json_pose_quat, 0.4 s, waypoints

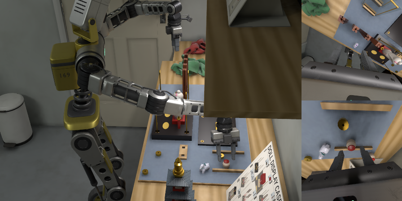R 581 -409 65, 0 -34 -94, 100 2 0, 48. L 470 223 304, 0 0 -100, 10 -100 0, 57. Base. Camera 197 -1653 1186, 6 84 -54, 99 -10 -6
{"right": {"position": [0.581, -0.409, 0.065], "rotation": [0.123, 0.689, 0.703, -0.123], "gripper": 0.048}, "left": {"position": [0.470, 0.223, 0.304], "rotation": [0.001, -0.999, -0.049, -0.002], "gripper": 0.057}, "base": [0.000, 0.000, 0.000]}

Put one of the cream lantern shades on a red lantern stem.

{"right": {"position": [0.580, -0.409, 0.032], "rotation": [0.123, 0.688, 0.704, -0.123]}, "left": {"position": [0.470, 0.222, 0.304]}}
